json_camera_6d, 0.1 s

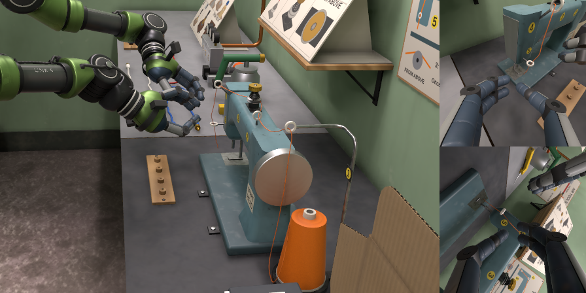R -61 -77 1206, 74 -4 67, -26 -94 22, 14, tips 0 -16 145, 12 15 146, -12 15 146. L -63 -112 1327, 70 70 -12, -53 40 -74, 10, tips 0 14 146, 12 -13 146, -12 -13 147. Base. Camera 618, 5 -90 -44
{"right": {"position": [-0.061, -0.077, 1.206], "rotation": [-0.624, 0.339, 0.704, -0.259, -0.940, 0.223], "gripper": 0.014, "thumb": [0.000, -0.016, 0.145], "index": [0.012, 0.015, 0.146], "middle": [-0.012, 0.015, 0.146]}, "left": {"position": [-0.063, -0.112, 1.327], "rotation": [0.472, -0.589, -0.656, -0.533, 0.402, -0.744], "gripper": 0.010, "thumb": [0.000, 0.014, 0.146], "index": [0.012, -0.013, 0.146], "middle": [-0.012, -0.013, 0.147]}, "base": [0.000, 0.000, 0.000]}

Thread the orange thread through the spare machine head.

{"right": {"position": [-0.060, -0.077, 1.206], "rotation": [-0.624, 0.339, 0.704, -0.260, -0.940, 0.223], "gripper": 0.014, "thumb": [0.000, -0.017, 0.145], "index": [0.012, 0.015, 0.146], "middle": [-0.012, 0.015, 0.146]}, "left": {"position": [-0.064, -0.112, 1.327], "rotation": [0.473, -0.589, -0.656, -0.533, 0.402, -0.745], "gripper": 0.010, "thumb": [0.000, 0.014, 0.146], "index": [0.012, -0.013, 0.146], "middle": [-0.012, -0.013, 0.147]}, "base": [0.000, 0.000, 0.000]}
